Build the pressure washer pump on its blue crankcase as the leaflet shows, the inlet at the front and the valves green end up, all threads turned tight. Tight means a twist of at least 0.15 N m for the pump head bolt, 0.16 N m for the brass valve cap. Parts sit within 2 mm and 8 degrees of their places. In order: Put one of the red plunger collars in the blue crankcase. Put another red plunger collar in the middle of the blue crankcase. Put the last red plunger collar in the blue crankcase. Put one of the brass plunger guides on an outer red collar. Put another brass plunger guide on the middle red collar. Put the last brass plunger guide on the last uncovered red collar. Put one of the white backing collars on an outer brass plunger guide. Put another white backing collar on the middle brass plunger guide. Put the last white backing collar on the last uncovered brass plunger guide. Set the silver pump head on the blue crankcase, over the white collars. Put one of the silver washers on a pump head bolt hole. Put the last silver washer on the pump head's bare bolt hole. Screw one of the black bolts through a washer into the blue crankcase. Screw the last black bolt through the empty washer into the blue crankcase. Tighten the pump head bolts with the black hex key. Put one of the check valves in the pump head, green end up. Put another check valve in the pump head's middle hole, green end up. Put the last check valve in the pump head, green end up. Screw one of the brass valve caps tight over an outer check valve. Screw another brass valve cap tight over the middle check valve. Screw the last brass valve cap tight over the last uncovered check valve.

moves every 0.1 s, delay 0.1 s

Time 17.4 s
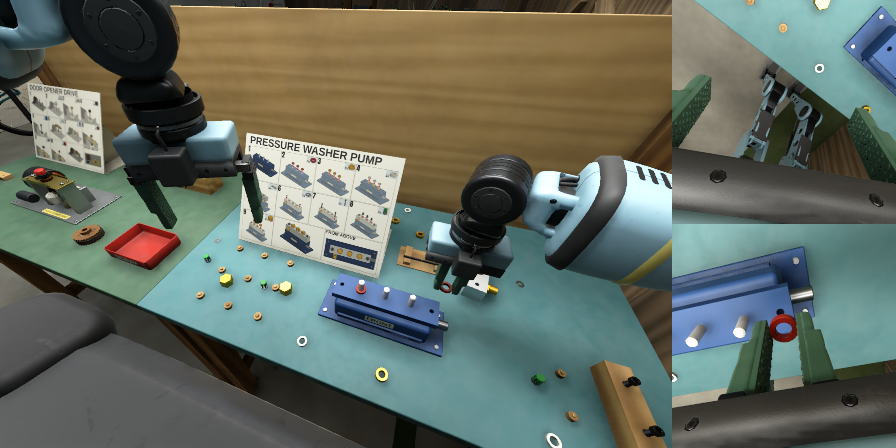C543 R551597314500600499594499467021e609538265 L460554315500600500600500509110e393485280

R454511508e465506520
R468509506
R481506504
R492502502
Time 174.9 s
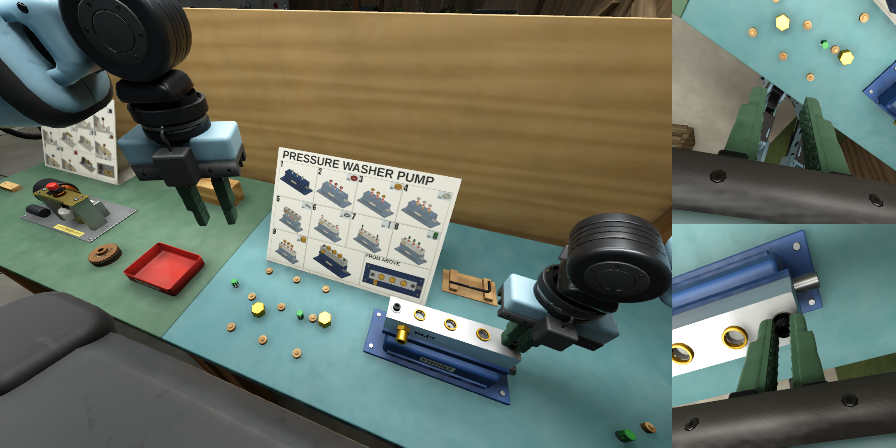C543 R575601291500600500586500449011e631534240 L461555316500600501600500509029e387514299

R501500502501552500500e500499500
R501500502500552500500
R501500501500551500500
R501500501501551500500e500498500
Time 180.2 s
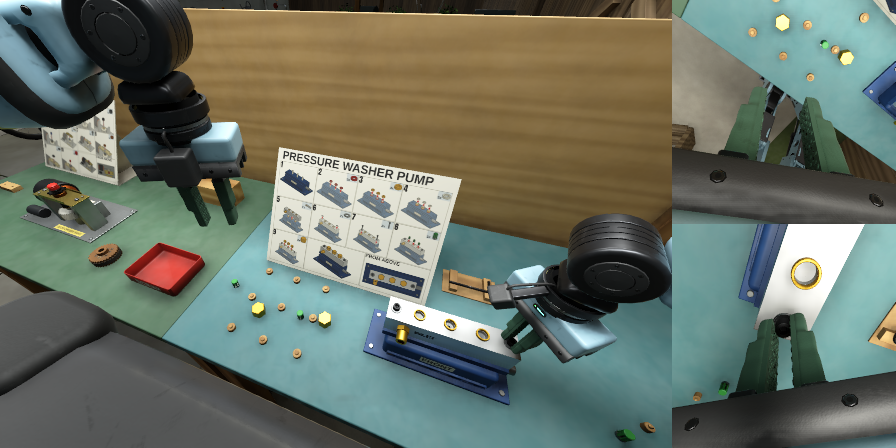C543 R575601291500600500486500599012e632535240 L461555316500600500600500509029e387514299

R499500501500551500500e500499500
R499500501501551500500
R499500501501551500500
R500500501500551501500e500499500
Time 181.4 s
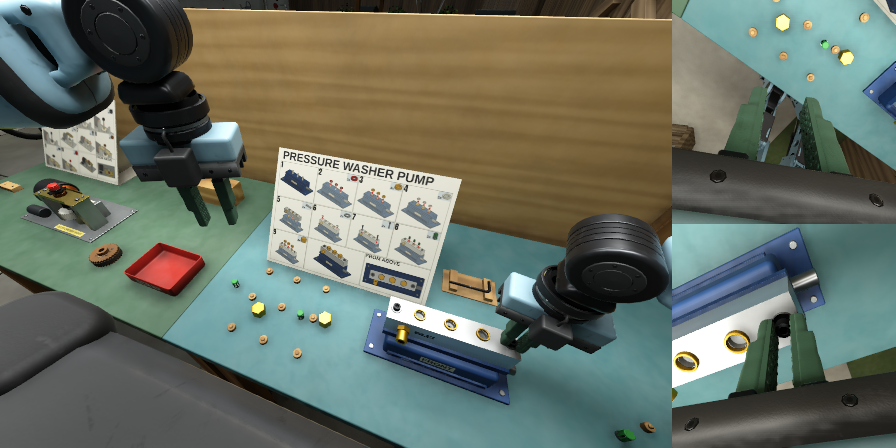C543 R575602291500600499586500449012e632535240 L461555316500600500600500509029e387514299

R501500502501551500500
R501500502501551500500e500499500
R501500501500551500500
R501500501500551500500
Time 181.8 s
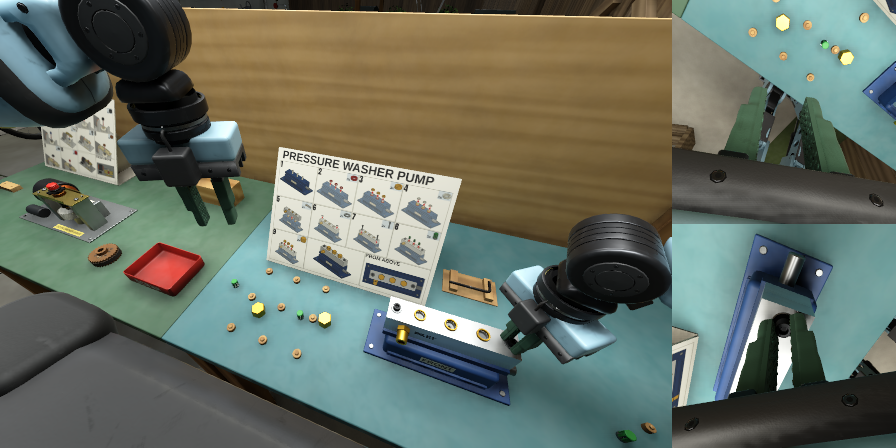C543 R575601291500600500515500401012e631534240 L460554316500600500600500509029e387514299

R501500501500548500510e500499499
R501500501500530500507
hold
R500501500500501500500
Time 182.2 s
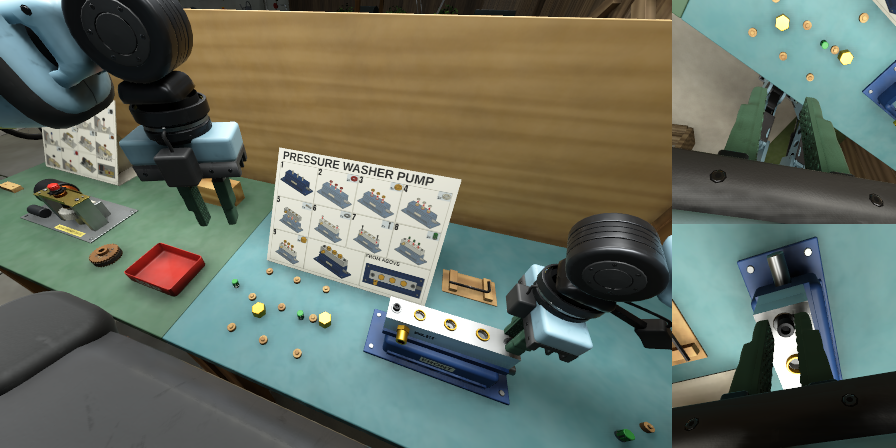C543 R575602291500600500461499408019e631534240 L461555316500600500600500509029e387514299

R500499500500496500500
R500499500500478500500
R500500500500459499500
R500500500501450500500e500499500
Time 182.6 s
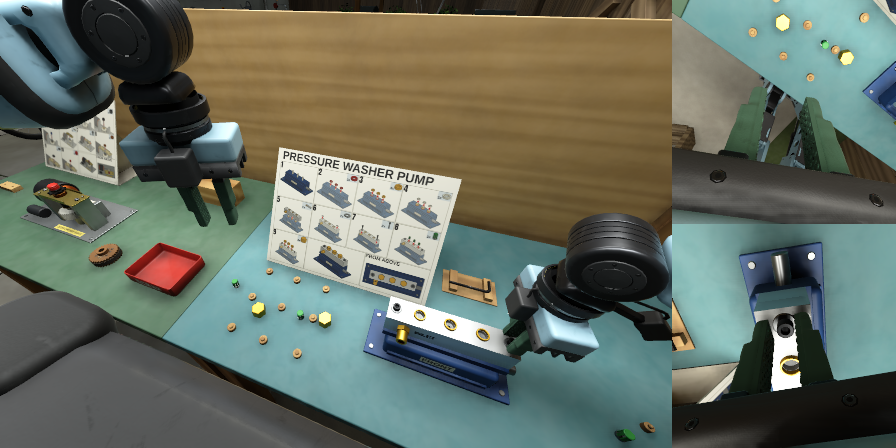C543 R575602291500600500483500402019e631534240 L461555316500600500600500509029e387514299

R500500500500449500500
R500500500500449500500
R500500500500449500500e500499500
R501500500500449500500
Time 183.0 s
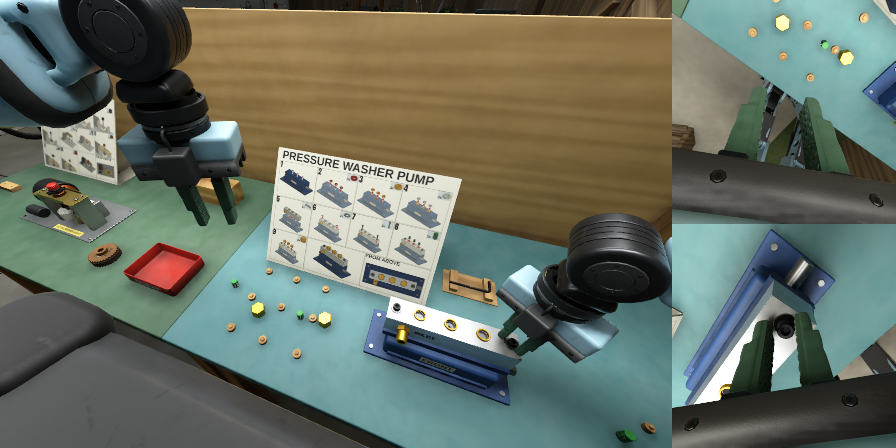C543 R575601291500600500557500418019e632534240 L461554316500600501600500509029e387514299

R500500500500449500500
R500500500500449500500e499499500
R500500500500449499500
R500500500500449499500
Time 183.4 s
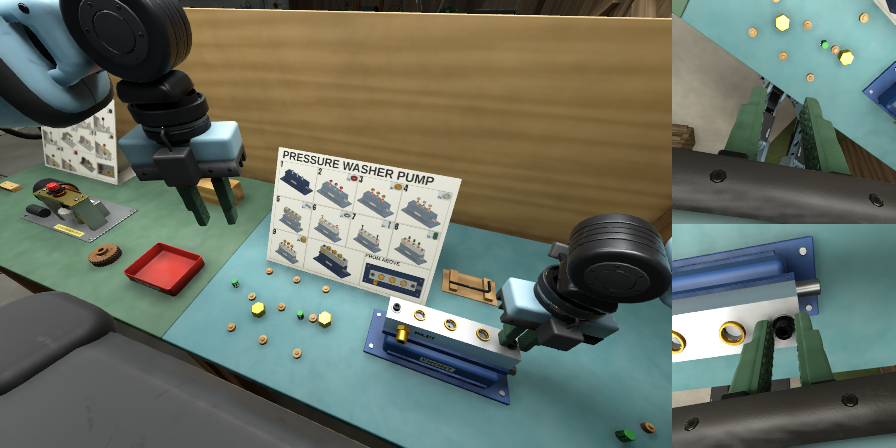C543 R575601291500600500598500482019e632535240 L461555316500600501600500509029e387514299

R500501499500449500500e500501500
R500500500500449500500
R500500500500449500500
R500500500500449500500e500499500
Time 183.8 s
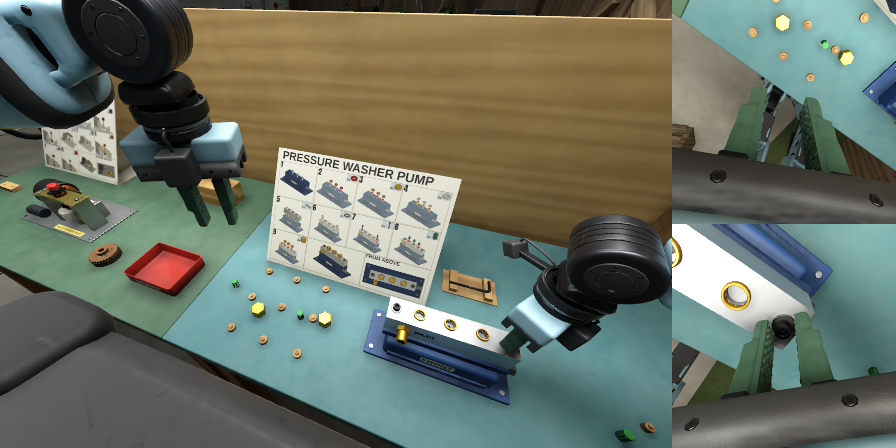C543 R575602291500600500582500557019e632535240 L461555316500600500600500509029e387514299

R500500500500449500500
R500500500500449500500
R500500500500449499500e500499500
R500500500500449499500
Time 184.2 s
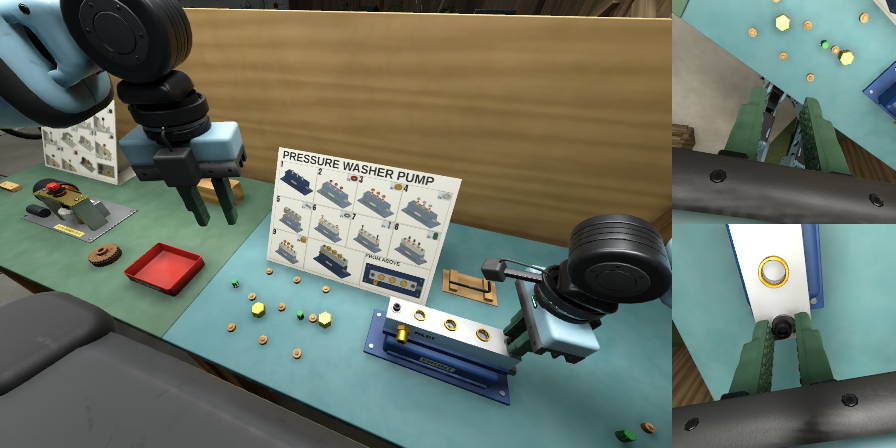C543 R575601291500600500519500598019e632535240 L461555316500600500600500509029e387514299

R500500500500449500500
R500500500500449500500e500500500
R500500500500449500500
R500500500500449500500
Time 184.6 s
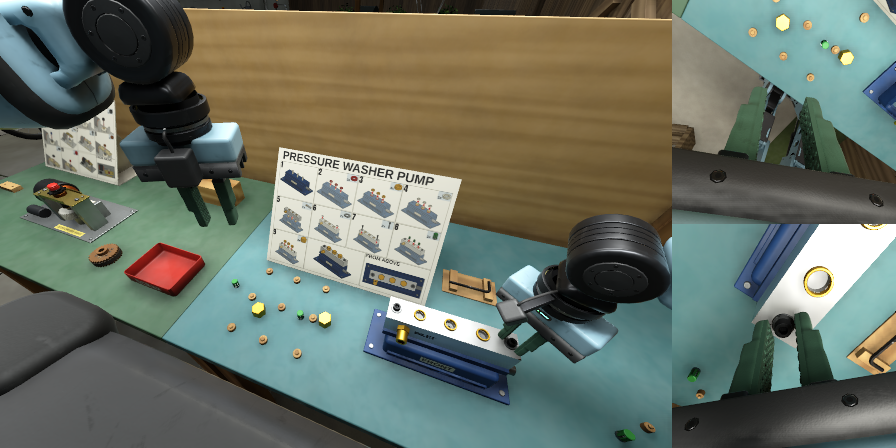C543 R575602291500600500444500583019e632535240 L461555316500600500600500509029e387514299

R500500500500449500500e500499500
R500500500500449500500
R500500500500453500500
R500500500500471500500
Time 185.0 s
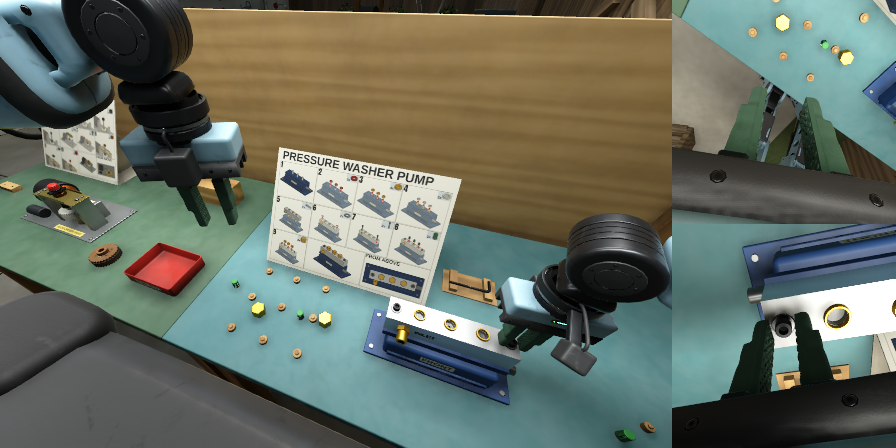C543 R575601291500600500404500528019e632535240 L461555316500600500600500509029e387514299

R500500500500490500500
hold
R500500500500500500481
hold
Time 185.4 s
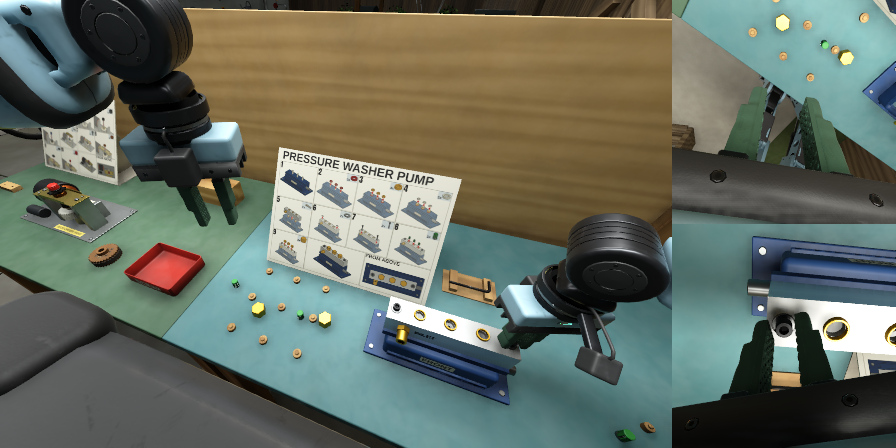C543 R575601291500600500400500502019e632536240 L461555316500600500600500509029e387514299

hold
hold
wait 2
R500500500500522500500e500496500
R500500500500544500500
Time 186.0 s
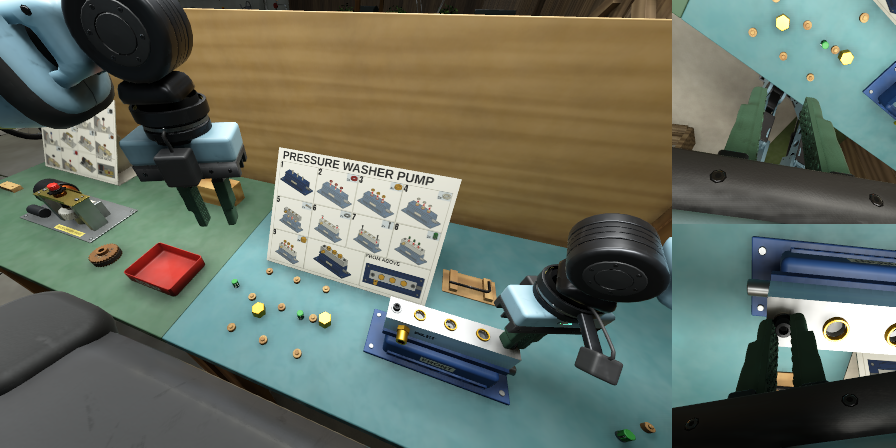C543 R575602291500600500400500502012e632536240 L461555316500600500600500509029e387514299

R500500500500550500500
R500500500500551500500e500499500
R500500500500551500500
R500500500500551500500
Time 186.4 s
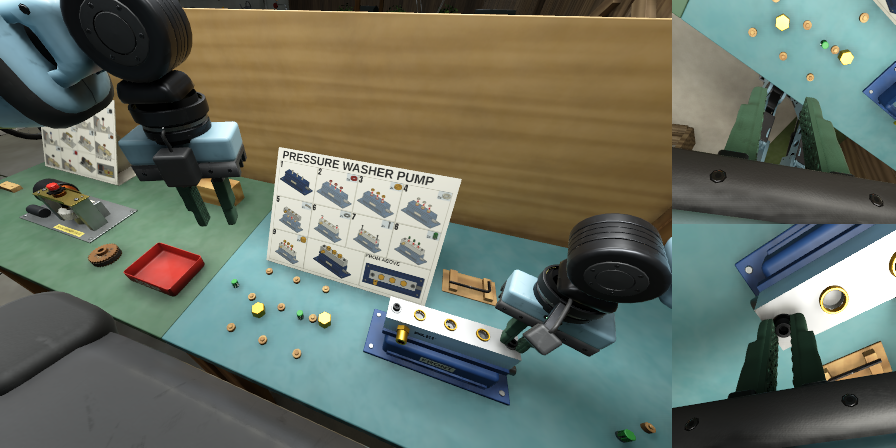C543 R575601291500600500426500568012e632535240 L461555316500600500600500509029e387514299

R500500500500551500500e500499500
R500500501500551500500
R499500501500551500500
R499500501500551500500e500499500
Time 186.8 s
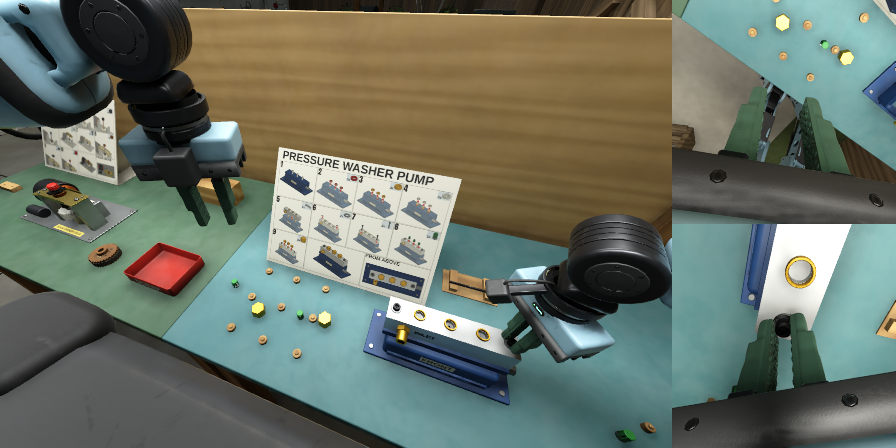C543 R575601291500600500486500599012e632535240 L461555316500600500600500509029e387514299

R500500501500551500500
R500500501500551500500
R500500501500551500500e500499501
R500500502501551500500
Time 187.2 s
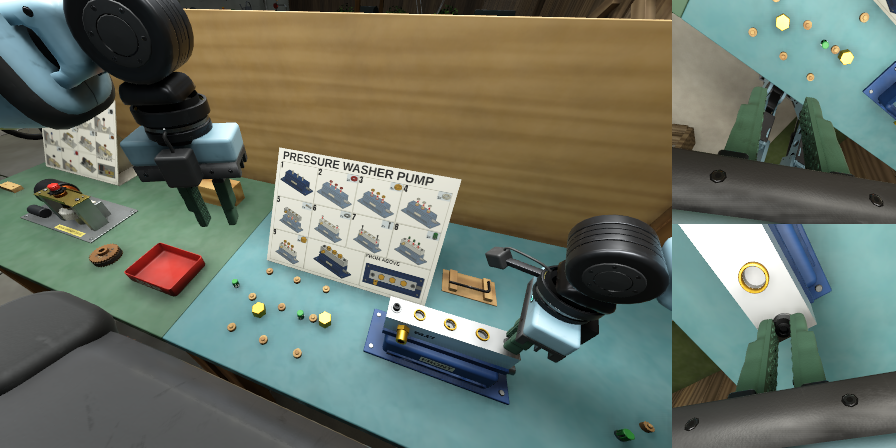C543 R575602291500600500567500574012e632535240 L461555316500600500600500509029e387514299

R500500502501551500500
R500500502501551500500e500499500
R500500502501552500500
R500500502501551500500
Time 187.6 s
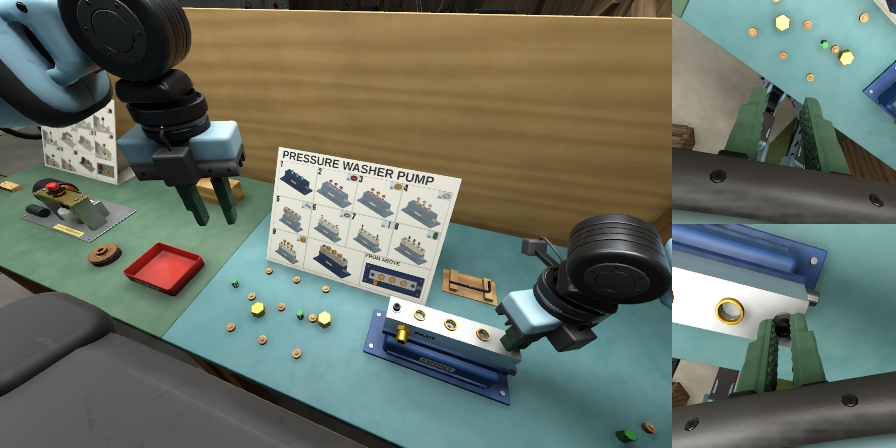C543 R575601290500600500600500505012e631534240 L460554316500600501600500509029e387514299

R501500502501551500500e500498499
R501500502501551500500
R501500502501551500500
R501500502501551500500e500499500
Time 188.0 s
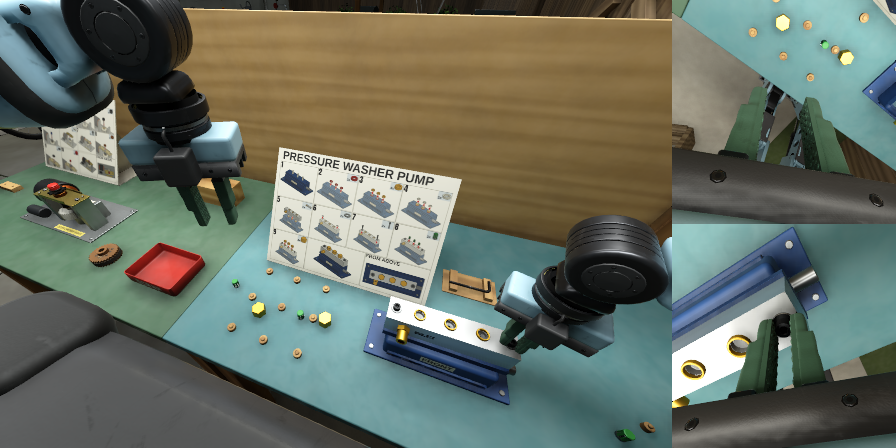C543 R575602291500600500574499433012e632535240 L461555316500600501600500509029e387514299

R501500502501551500500
R501500501501551500500
R501500501501551500500e501499499
R501500501500547500510
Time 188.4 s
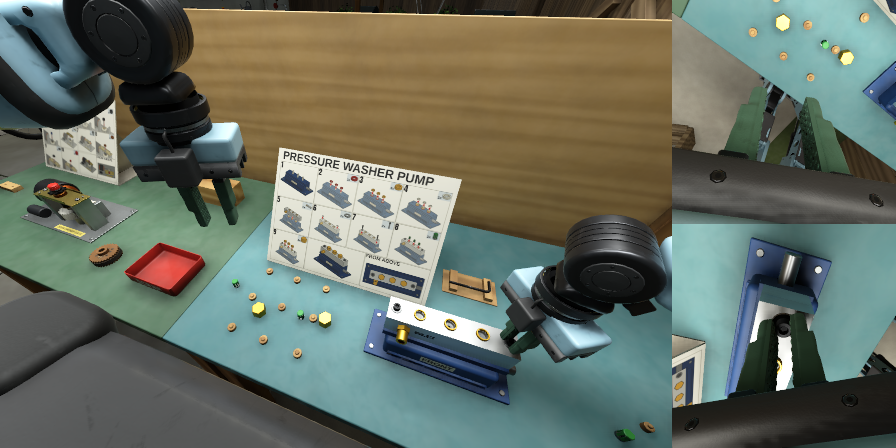C543 R575602291500600500505500400012e632535240 L461555316500600500600500509029e387514299

R501500501500530500507
hold
hold
R500500500500496500500
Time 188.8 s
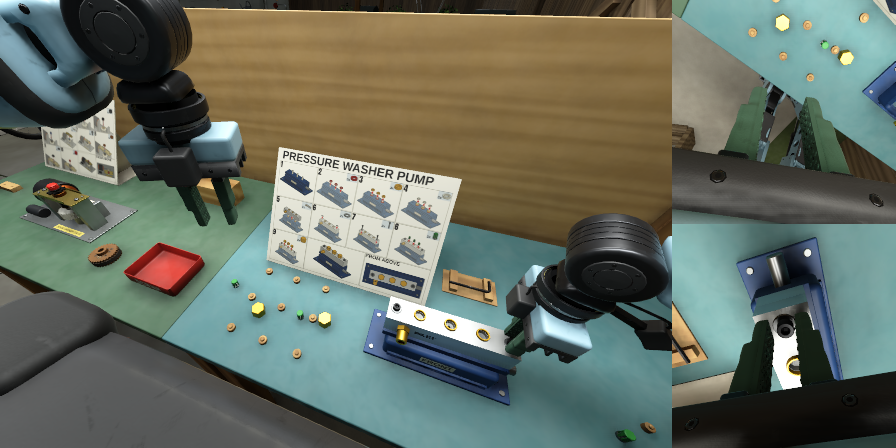C543 R575602291500600499461499408019e631534240 L461555316500600500600500509029e387514299

R500500500500478500500
R500500500500459500500e500498500
R500500500500451500500
R500500500500449500500
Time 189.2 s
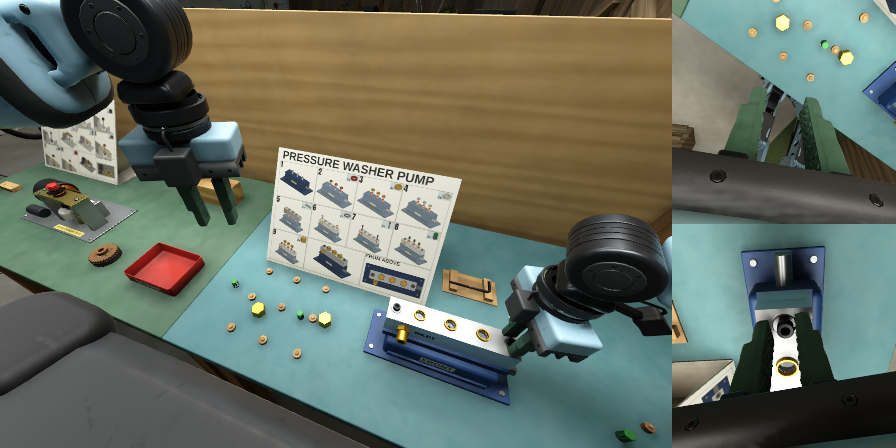C543 R575602291500600500492500400019e631534240 L461555316500600500600500509029e387514299

R500500500500449500500e500500500
R500500500500449500500
R500500500500448500500
R500500500500448500500e500499500
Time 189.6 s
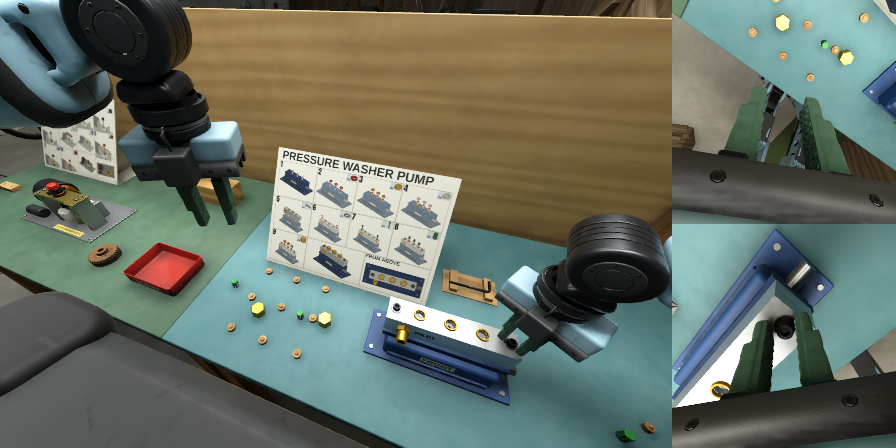C543 R575601291500600500564500423019e631534240 L461554316500600500600500509029e387514299

R500500500500449500500
R500500500500449500500
R500500500500449500500e500499499
R500500500500450500500
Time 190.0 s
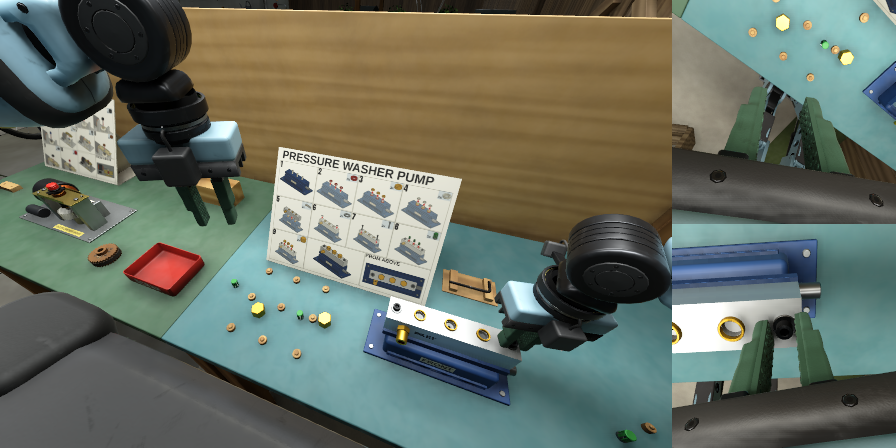C543 R575601291500600500600500492019e632535240 L461554316500600500600500509029e387514299

R500500500500450500500
R500501500500449500500e500500501
R500500500500448500500
R500500500500449499500
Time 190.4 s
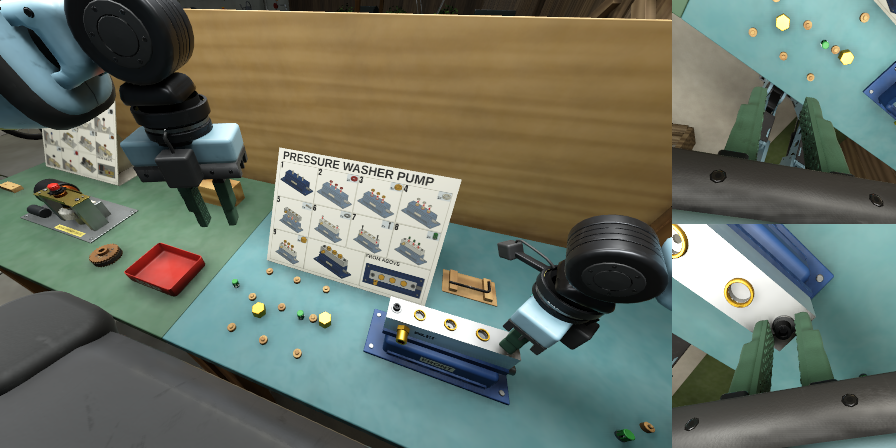C543 R575602291500600500577500564019e632535240 L461555316500600500600500509029e387514299

R500499500501449500500e500498499
R500500500500449500500
R500500500500449500500
R500501500500449500500e500500500
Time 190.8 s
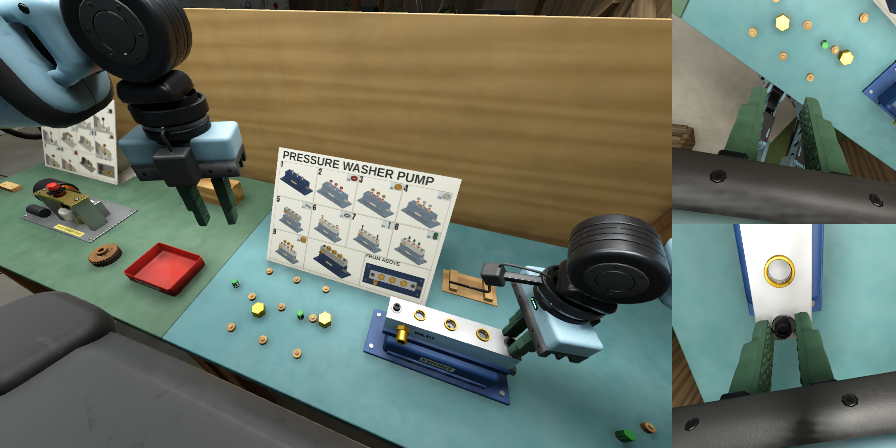C543 R575602291500600500509500600019e632535240 L461555316500600501600500509029e387514299

R500500500500449500500
R500500500500449500500
R500500500500449500500e500499500
R501500500501449500500
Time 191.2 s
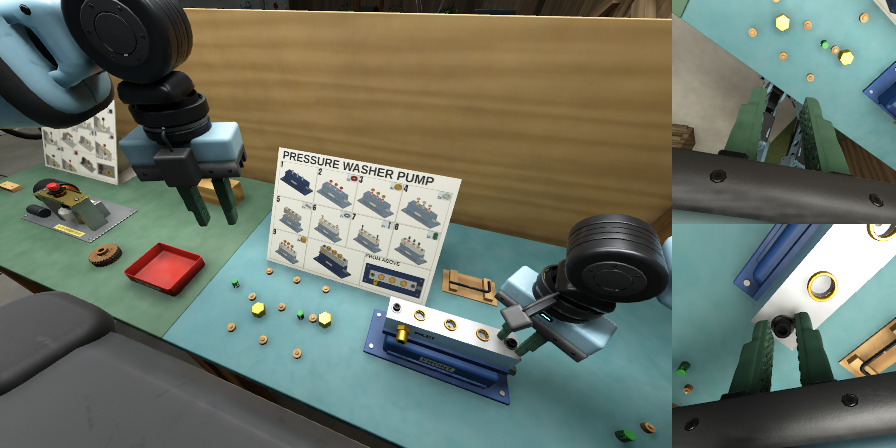C543 R575602291500600500436500577019e632535240 L461555316500600500600500509029e387514299

R500500500501449500500
R500500500500452500500e500499500
R500500500500470499500
hold
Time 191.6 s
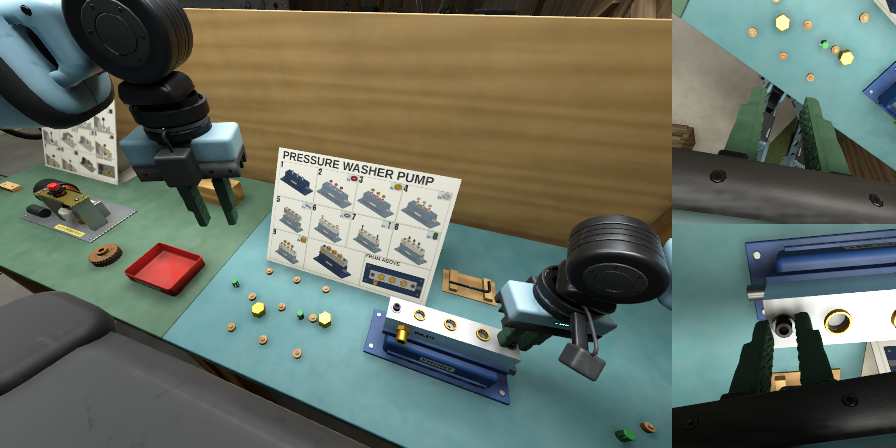C543 R575602291500600500402500520019e632535240 L461555316500600500600500509029e387514299

R500500500500499500500
R500500500500500501481
hold
hold
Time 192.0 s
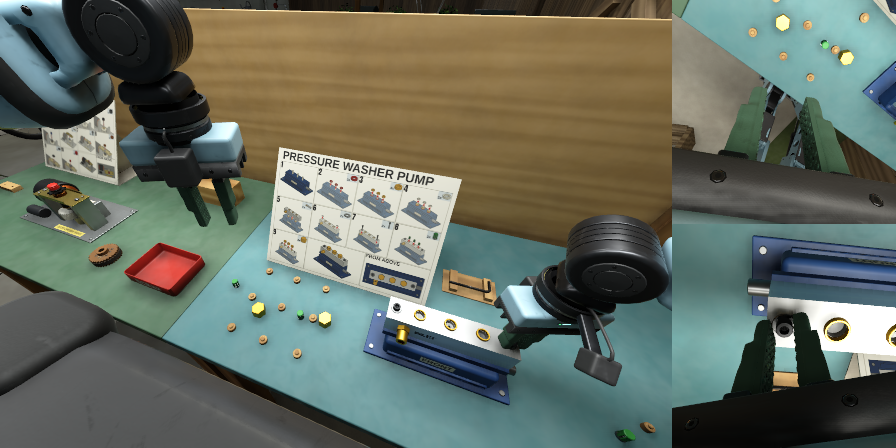C543 R575602291500600500400500502012e632535240 L461555316500600500600500509029e387514299

hold
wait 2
R500500500500522500500
R500500500500544500500
R500500500500550500500e500499500
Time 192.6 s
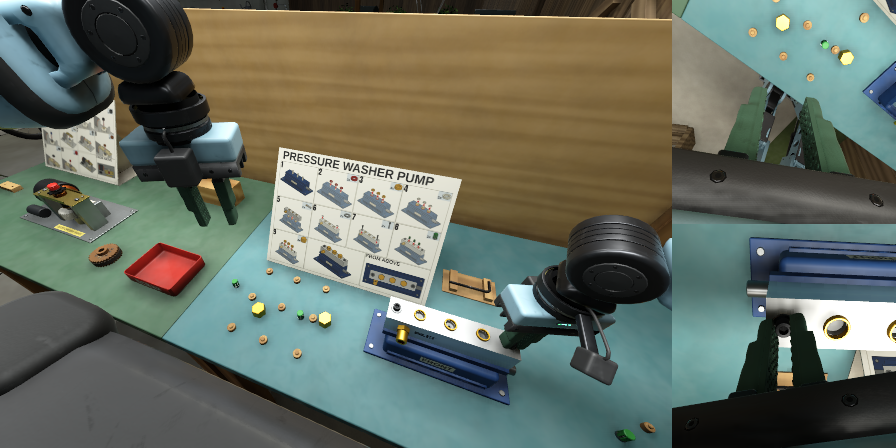C543 R575602291500600500401500516011e632535240 L461555316500600500600500509029e387514299

R500500500500551500500
R500500500500551500500
R500500500500551500500e500499500
R500500500500551500500
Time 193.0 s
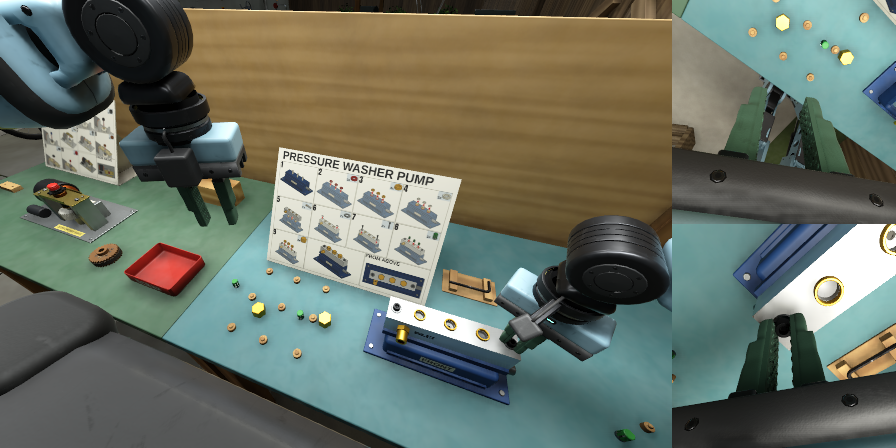C543 R575602291500600500441500581011e632535240 L461555316500600500600500509029e387514299

R499500500500551501500
R499500501500551501500e500498500
R499500501500551501500
R499500501500551500500
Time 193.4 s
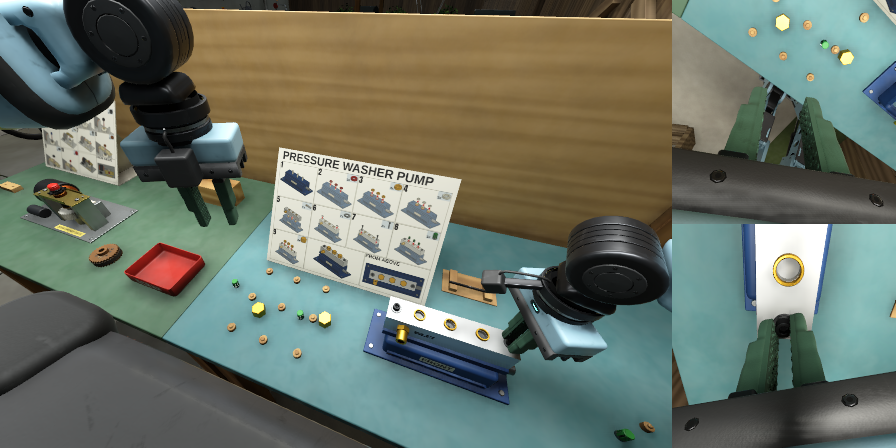C543 R575602291500600500515500599011e632535240 L461555316500600500600500509029e387514299

R499500501500551500500e500499501
R499500501500551501500
R500500502500551501500
R500500502501551500500e500499500
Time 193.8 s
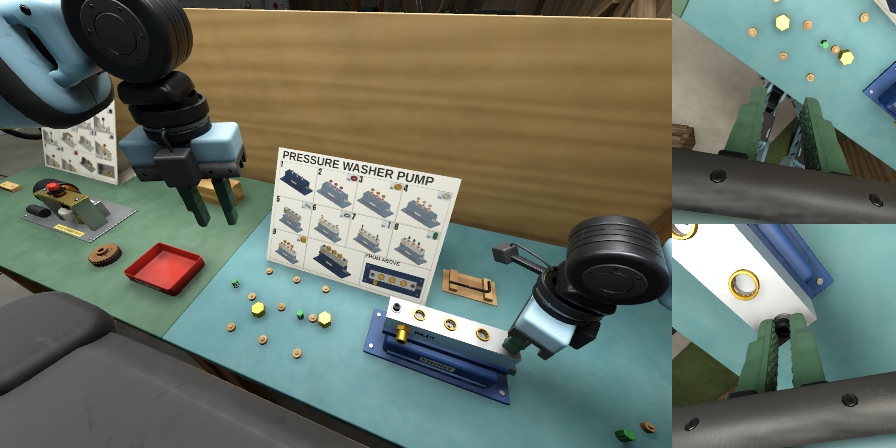C543 R575602291500600500581500559011e632535240 L461555316500600500600500509029e387514299

R500500502501551500500
R500500502501551500500
R500500502500551500500e500499500
R501500502500551500500
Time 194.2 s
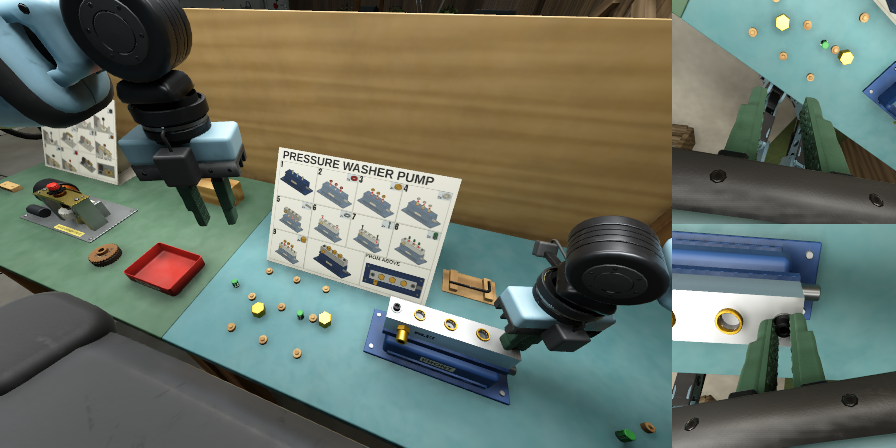C543 R575602290500600500599500485011e632535240 L461554316500600501600500509029e387514299

R501500502501551500500
R501500502501551500500e500498500
R501500502501551500500
R501500502501551500500
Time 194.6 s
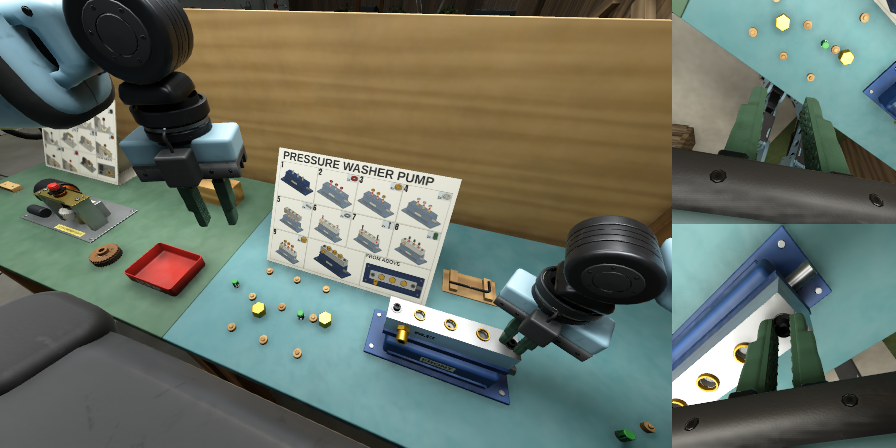C543 R575602291500600499560500420011e632535240 L461555316500600500600500509029e387514299

R501500501501551500500e500499499
R501500501500551500500
R501500501500548500512
R501500501500530499500
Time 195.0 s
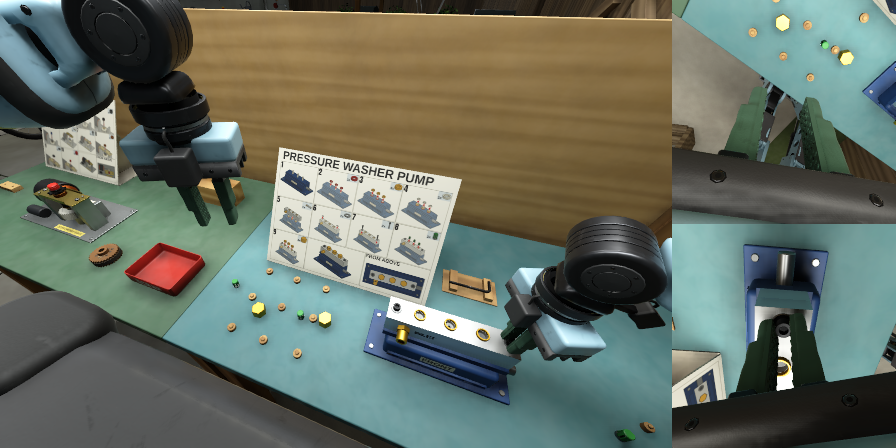C543 R575602291500600500496500400011e632535240 L461555316500600501600500509029e387514299

hold
R500500500500501500500
hold
hold
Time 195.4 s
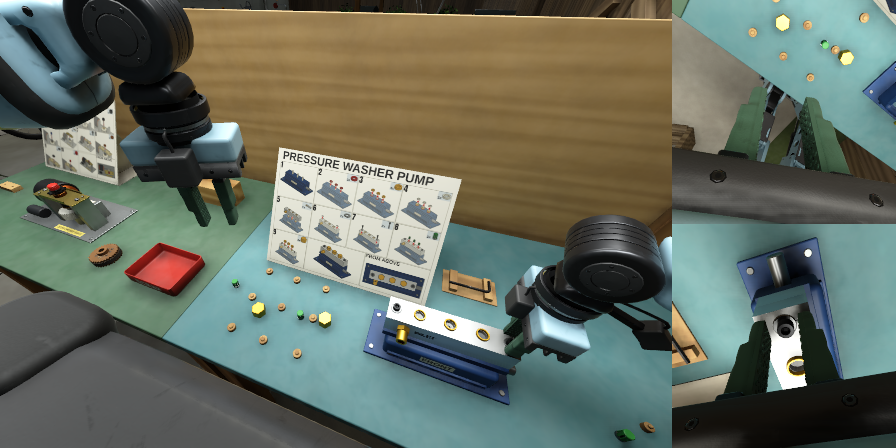C543 R575602291500600500461500408023e631535240 L461555316500600500600500509029e387514299

R500493500
R500486501500497500500
R501484506499488502500
R502486513497477504489e496493506
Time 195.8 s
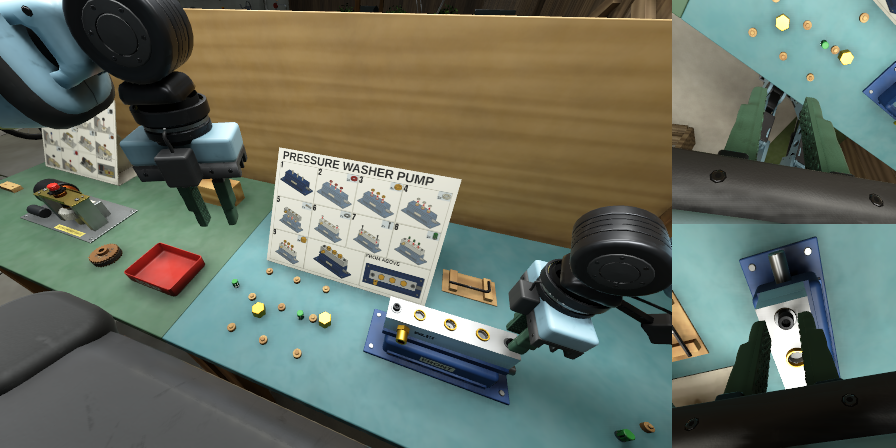C543 R575598292500600499465499406023e632534240 L461555316500600500600500509029e387514299

R504492519495467504500e492496513
R504499521493461504500e488502519
R504503522492458503500e485505523
R505507521492457501500e482506525
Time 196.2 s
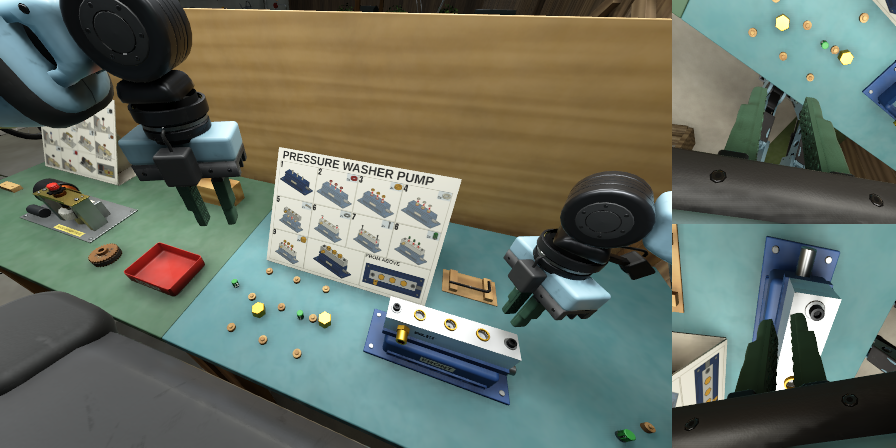C543 R577595300496599489516490402012e628533245 L461555316500600501600500509029e387514299

R506510519493457499500e480505525
R506510519494457498500e479503524
R506513518494457496500e479504523
R506512519495456495500e479503521
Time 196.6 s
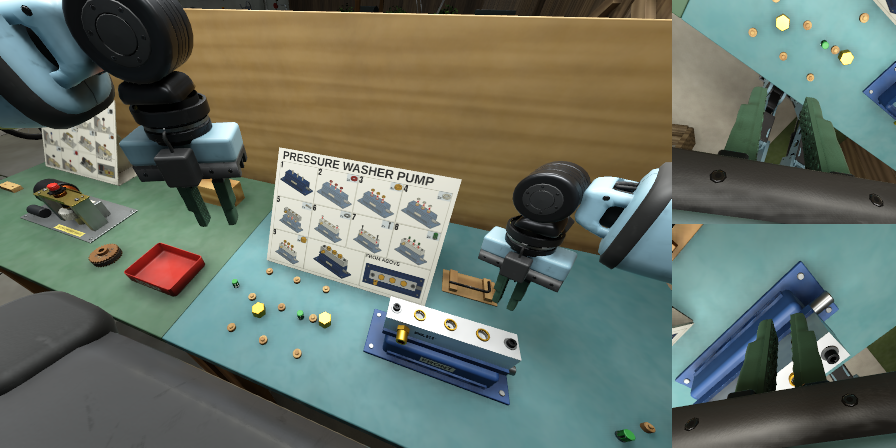C543 R579599307506598480567481428012e620535256 L461555316500600500600500509029e387514299

R506512519497456494500e482502516
R506514519499457493500e486501512
R506517518500457493500e491503508
R506517518502457493500e497502503
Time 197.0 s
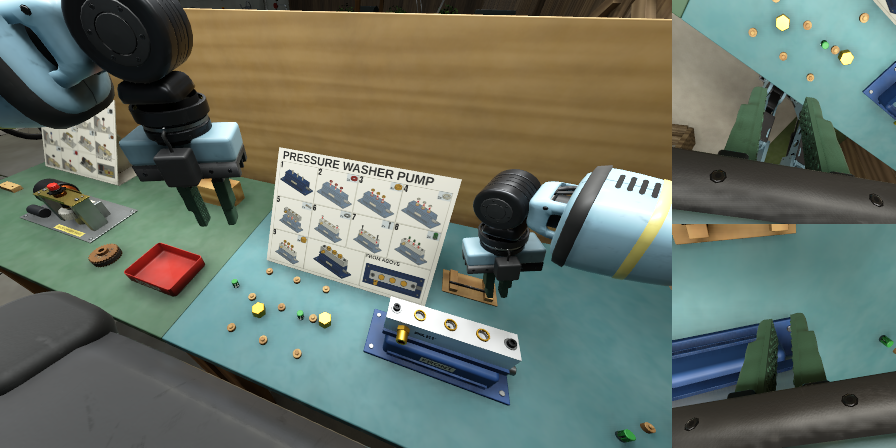C543 R582606317530595487595469493012e612536263 L461555316500600500600500509029e387514299

R505516518504457493500e502499498
R504517517505457494500
R503517517507457496500
R502518516507458497500
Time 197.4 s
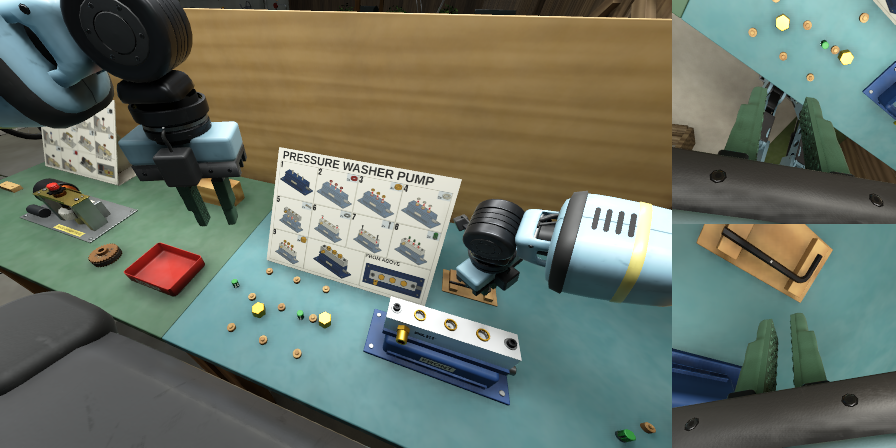C543 R584614325538591516576459550012e612537263 L461555316500600500600500509029e387514299

R501516515507460498500e517504484
R500515513507464500500e517504483
R499510509506474501500e514504486
R499507505503484501500
